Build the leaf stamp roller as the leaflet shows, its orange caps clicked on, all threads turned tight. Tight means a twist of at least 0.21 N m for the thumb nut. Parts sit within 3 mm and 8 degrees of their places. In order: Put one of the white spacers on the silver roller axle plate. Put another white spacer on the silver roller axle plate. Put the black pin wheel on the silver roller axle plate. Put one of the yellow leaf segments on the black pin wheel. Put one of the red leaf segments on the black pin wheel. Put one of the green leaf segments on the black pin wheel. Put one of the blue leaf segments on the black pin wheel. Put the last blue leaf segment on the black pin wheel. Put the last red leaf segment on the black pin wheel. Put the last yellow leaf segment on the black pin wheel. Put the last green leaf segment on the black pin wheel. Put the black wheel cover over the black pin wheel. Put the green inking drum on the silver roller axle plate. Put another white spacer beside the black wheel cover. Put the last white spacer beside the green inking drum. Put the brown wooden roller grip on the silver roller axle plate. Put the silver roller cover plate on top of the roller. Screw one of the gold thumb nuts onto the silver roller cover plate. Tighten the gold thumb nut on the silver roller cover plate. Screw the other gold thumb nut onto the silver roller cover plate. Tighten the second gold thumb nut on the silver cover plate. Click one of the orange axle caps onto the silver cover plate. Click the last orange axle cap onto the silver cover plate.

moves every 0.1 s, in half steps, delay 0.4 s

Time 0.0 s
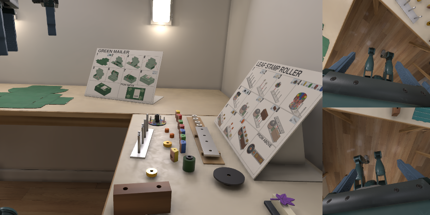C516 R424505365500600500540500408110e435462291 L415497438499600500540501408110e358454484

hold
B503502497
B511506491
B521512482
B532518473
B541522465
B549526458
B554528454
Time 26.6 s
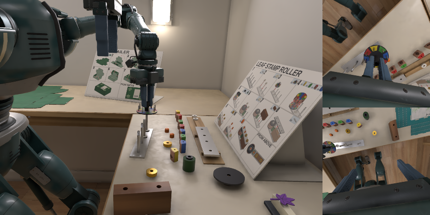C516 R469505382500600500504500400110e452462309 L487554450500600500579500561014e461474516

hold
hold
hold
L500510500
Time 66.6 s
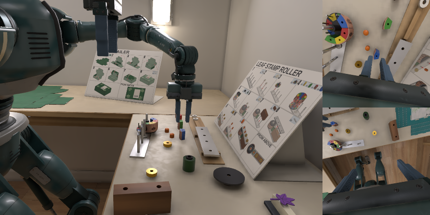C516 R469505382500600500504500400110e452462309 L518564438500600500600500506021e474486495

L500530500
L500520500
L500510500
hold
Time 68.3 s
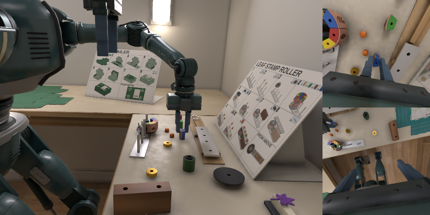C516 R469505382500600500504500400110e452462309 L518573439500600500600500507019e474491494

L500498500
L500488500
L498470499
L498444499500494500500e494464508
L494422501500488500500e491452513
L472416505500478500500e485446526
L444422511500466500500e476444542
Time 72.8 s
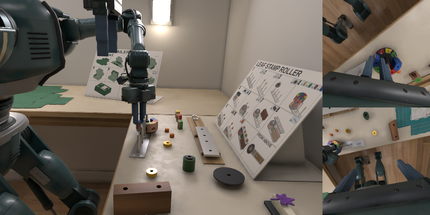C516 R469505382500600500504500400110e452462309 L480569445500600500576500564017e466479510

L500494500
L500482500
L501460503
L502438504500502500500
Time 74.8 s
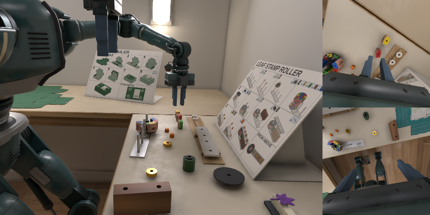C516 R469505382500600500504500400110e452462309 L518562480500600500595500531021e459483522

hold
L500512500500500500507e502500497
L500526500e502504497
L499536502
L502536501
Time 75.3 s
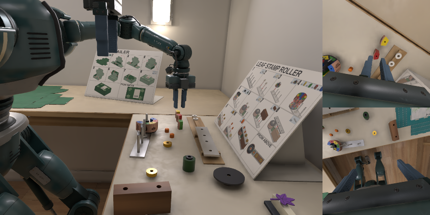C516 R469505382500600500504500400110e452462309 L518564481500600500595500530021e460485521

L500530500
L500520500
L500510500
hold
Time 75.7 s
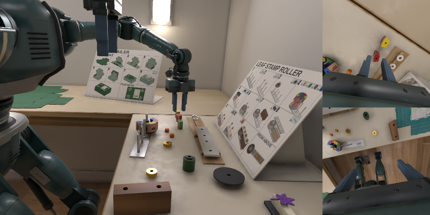C516 R469505382500600500504500400110e452462309 L518568481500600500595500530028e461486521

hold
hold
L500500500498500499497
hold
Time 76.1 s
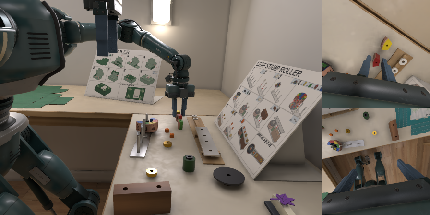C516 R469505382500600500504500400110e452462309 L518573481500600500595500530028e461488520

L500500500500500500497
L500500500500500500497
L500500500500500500497
L500500500500500500497
L500500500500500500497
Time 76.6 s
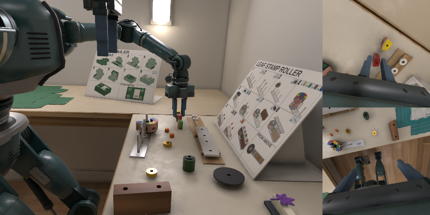C516 R469505382500600500504500400110e452462309 L518573481500600500595500530025e461488520

L500500500500500500497
L500500500500500500497
hold
L500494500500500500497
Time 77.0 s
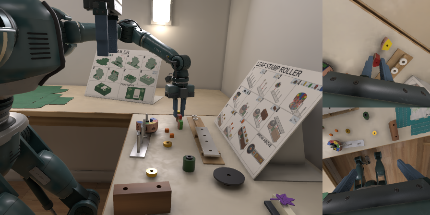C516 R469505382500600500504500400110e452462309 L518573481500600500595500530019e461488520

L500482500
L500458500
L500432500500502500500
L488416492500508500500
L467416478499516502500
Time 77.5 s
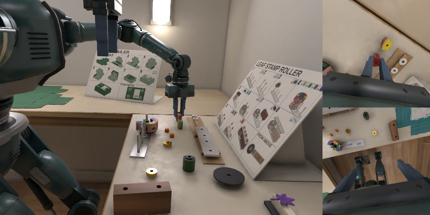C516 R469505382500600500504500400110e452462309 L518572481500600500595500530017e461488520

L445434460502520501500e481458511
L427460448502520501500e486468507
L416484438499520502500e489478505
L413496436499520502500
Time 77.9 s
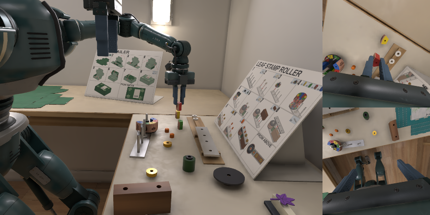C516 R469505382500600500504500400110e452462309 L516558480500600500597500526017e459483522

L411502435500522500500
L413506436500520500500
L421516442499518502500
L436534452499518502500
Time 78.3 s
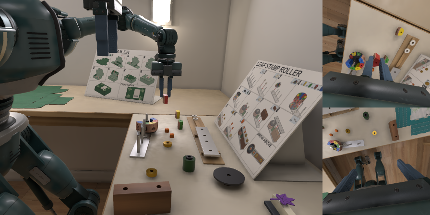C516 R469505382500600500504500400110e452462309 L501550468500600500599500511017e455476524

L455540467499514502500
L477532484
L492520494500502500500
L498512499500502500500
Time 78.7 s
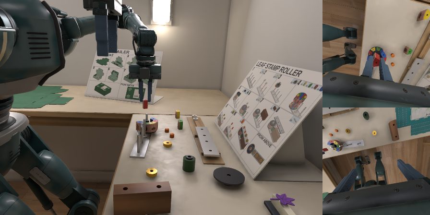C516 R469505382500600500504500400110e452462309 L483552455500600500600500496017e457474522

L500506500
hold
hold
hold
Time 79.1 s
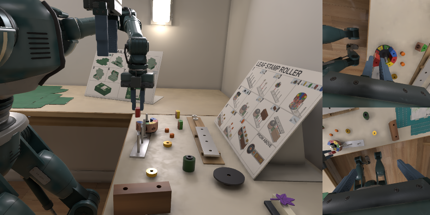C516 R469505382500600500504500400110e452462309 L479558451500600500600500491017e460477519

L501502498
L501506498500498500500e503496492
L501510498
L500510500500498500500
L500510500
L501510498
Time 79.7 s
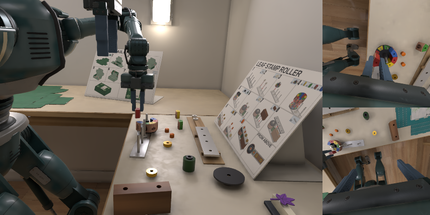C516 R469505382500600500504500400110e452462309 L479559451500600500600500491017e460477519

L504510498
L503512499
L501512498
L500510500
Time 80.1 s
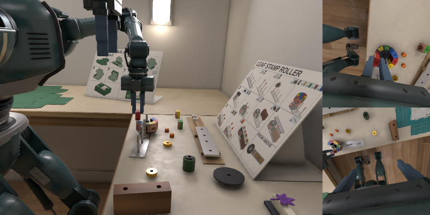C516 R469505382500600500504500400110e452462309 L479561451500600500600500492017e461478518

L500510500
L500510500
L500510500
L500510500
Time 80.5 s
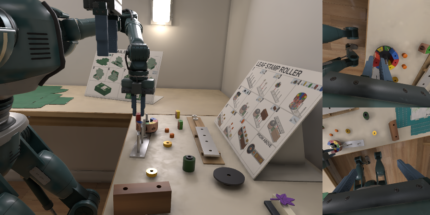C516 R469505382500600500504500400110e452462309 L479563451500600500600500492017e462479518

L500510500
L500510500
L500510500
L500510500
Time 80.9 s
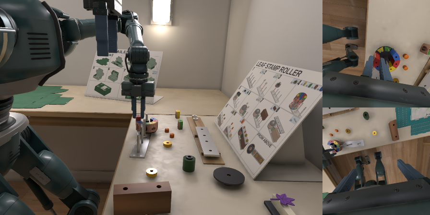C516 R469505382500600500504500400110e452462309 L479566451500600500600500492017e462480517

hold
L500502500
hold
hold
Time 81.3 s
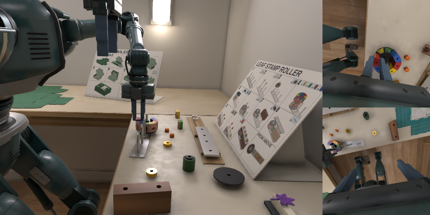C516 R469505382500600500504500400110e452462309 L479568451500600500600500492017e463481517

L500500500500500500504
hold
L500494500
L500482500
L502458504
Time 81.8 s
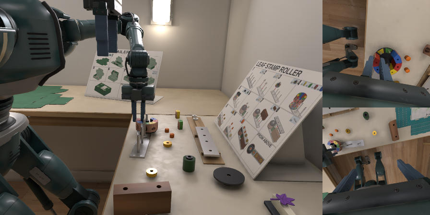C516 R469505382500600500504500400110e452462309 L479569451500600500600500492017e463482517

L506434506
L522436525500498500500
L551460554500494500500e470484533
L572484575500492500500e470500538
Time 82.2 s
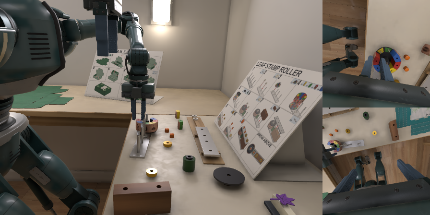C516 R469505382500600500504500400110e452462309 L479566451500600500600500492021e462481517

L577496583502492501500e476510532
L575500582502494501500e482510524
L575500582501494498500
L577502583501492498500
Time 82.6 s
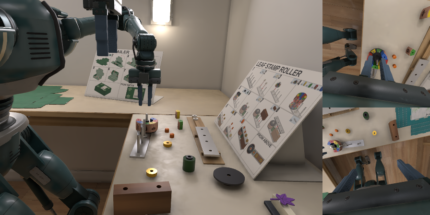C516 R469505382500600500504500400110e452462309 L487555459500600499600500495021e457476522

L574506579500492500500
L569516573500494500500
L556532560501494498500
L540540541
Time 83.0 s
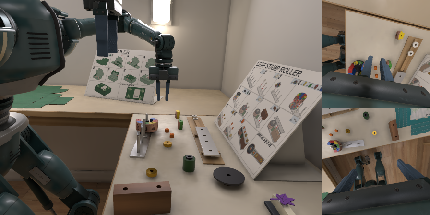C516 R469505382500600500504500400110e452462309 L503555477500600500600500500021e453478528

L523536523501498498500
L510520510
L503508502
hold
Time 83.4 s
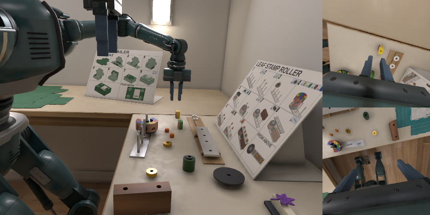C516 R469505382500600500504500400110e452462309 L516560492499600500600501505021e454483528

hold
hold
hold
L500512500500498500507
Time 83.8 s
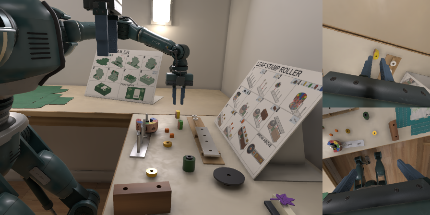C516 R469505382500600500504500400110e452462309 L518564494500600500600500505021e455485527

L499526502
L499536502
L499536502
L500530500e507506493
L500520500
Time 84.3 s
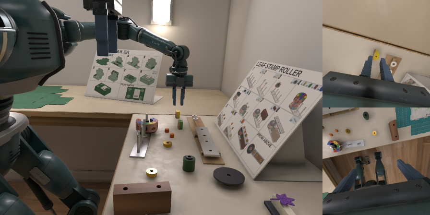C516 R469505382500600500504500400110e452462309 L518565494500600500600500506026e455486527

L502510501
hold
L500500500
hold
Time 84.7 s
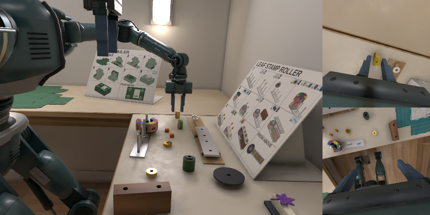C516 R469505382500600500504500400110e452462309 L518572494500600500600500506028e456488526

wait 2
L500500500500500500497
hold
L500500500500500500497
hold
L500500500500500500497
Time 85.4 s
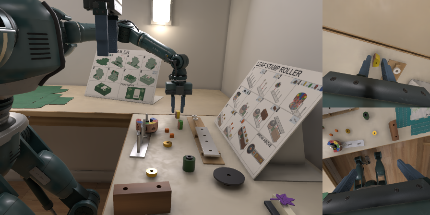C516 R469505382500600500504500400110e452462309 L518573494500600500600500506028e456489526

hold
L500500500500500500497
hold
L500500500500500500497
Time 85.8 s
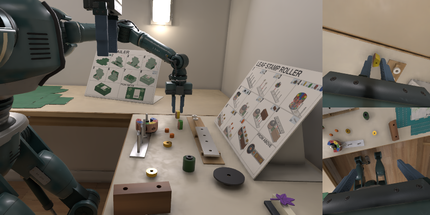C516 R469505382500600500504500400110e452462309 L518573494500600500600500506023e456489526

hold
L500492500500500500497
L500480500
L500458500500504500500
L498430499500510500500
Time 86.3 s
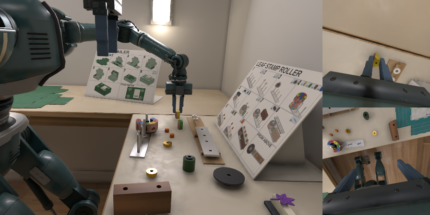C516 R469505382500600500504500400110e452462309 L518573494500600500600500506017e456489526

L487414487500520500500
L468414469500536500500
L448434445500546500500
L432464432502548501500
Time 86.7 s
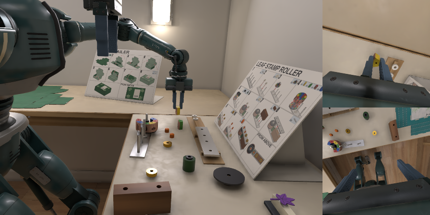C516 R469505382500600500504500400110e452462309 L518567494500600500600500504017e456487527

L425488422502548501500e496482499
L421498417499548502500e503484492
L421502417499548502500
L420506419500548500500
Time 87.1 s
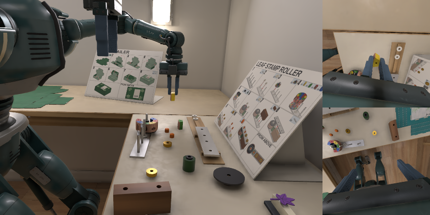C516 R469505382500600500504500400110e452462309 L510551486501600500597499477017e451480530

L430518429500546500500
L443534442499540502500
L462540460499528502500
L482532480500516500500
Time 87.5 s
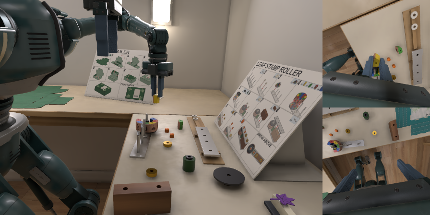C516 R469505382500600500504500400110e452462309 L493550468500600500583500444017e452476528

L493520493
L498512499499502502500
L500506500
L500502500500500500500
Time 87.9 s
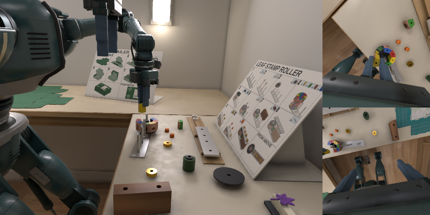C516 R469505382500600500504500400110e452462309 L483557457500600500566500425017e456478524

hold
hold
hold
L500502500
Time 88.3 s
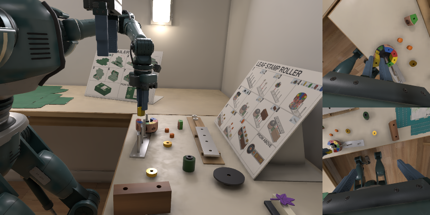C516 R469505382500600500504500400110e452462309 L482559457500600500564500423017e458480523

L503506499500498500500
L503510499
L500510500
L500510500
L501512498
L501512498e504498493
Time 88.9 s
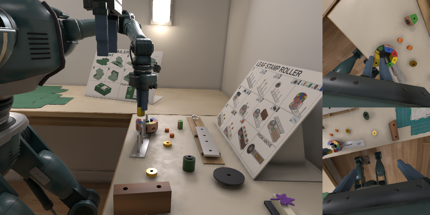C516 R469505382500600500504500400110e452462309 L482559456500600500565500424017e458480523

L499510497
L499508497
L500510500
L502510501
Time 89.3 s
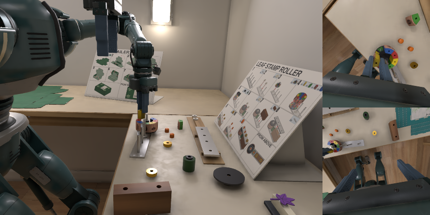C516 R469505382500600500504500400110e452462309 L483562456500600500565500424017e458481522

L500510500
L500510500
L500510500
L500510500
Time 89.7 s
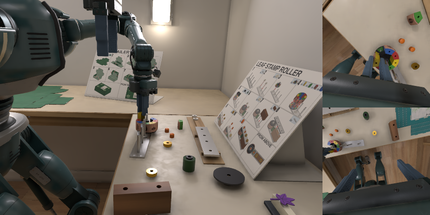C516 R469505382500600500504500400110e452462309 L482564456500600500565500424017e459481522

L500510500
L500510500
L500510500
L500508500
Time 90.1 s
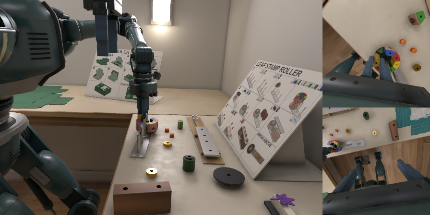C516 R469505382500600500504500400110e452462309 L482566456500600500565500424017e460482521

hold
hold
hold
L500500500500500500504
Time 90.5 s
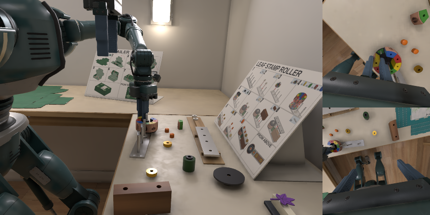C516 R469505382500600500504500400110e452462309 L482568456500600500565500424017e460483521

hold
L500494500
L500484500
L500464500500498500500
L503442499500496500500
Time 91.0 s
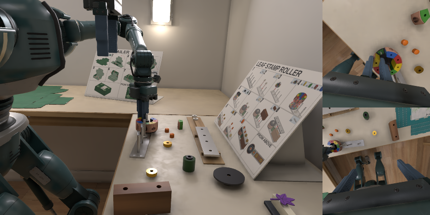C516 R469505382500600500504500400110e452462309 L482569456500600500565500424021e460484521

L522438503500482500500
L556454506500460500500
L583476510499444502500e512486479
L595492513499438502500e519494472
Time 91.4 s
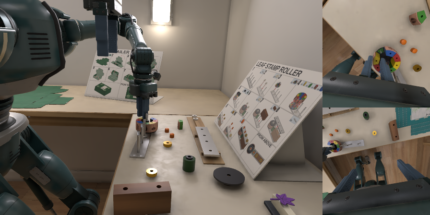C516 R469505382500600500504500400110e452462309 L483565456500600500565500424021e459482522

L596502515500436500500e523506470
L595512513500438500500
L580524511500444500500
L562534508501454498500
